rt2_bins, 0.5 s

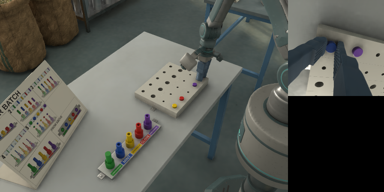R 410 -218 49, 4 16 -99, 25 95 16, 19. Base. Camera 220 849 929, 31 -66 -68, -92 -39 -4

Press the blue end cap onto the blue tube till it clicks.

0 129 131 153 128 128 128 227 128 128 128
